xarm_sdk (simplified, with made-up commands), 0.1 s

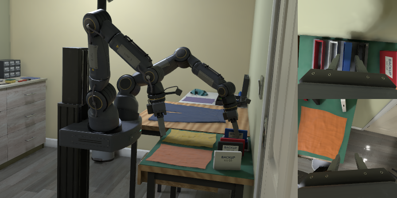R 375 -331 952, 20 6 -98, 30 -95 0, 46. L 662 111 868, 31 0 -95, 0 -100 0, 46. Base. Camera 654 -1681 1305, -24 96 -16, 97 25 5
right.set_servo_cartesian([374.9, -330.9, 952.5, 179.9, -12.0, 17.5])
right.set_gripper_position(357)
left.set_servo_cartesian([661.9, 111.3, 867.9, -179.8, -17.9, -0.1])
left.set_gripper_position(354)
base.move(0.0, 0.0, 0.0)

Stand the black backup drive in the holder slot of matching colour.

right.set_servo_cartesian([375.0, -330.9, 952.5, 179.9, -12.0, 17.5])
left.set_servo_cartesian([658.6, 95.4, 901.9, -179.8, -17.9, 0.7])
base.move(-0.2, -0.2, 0.0)
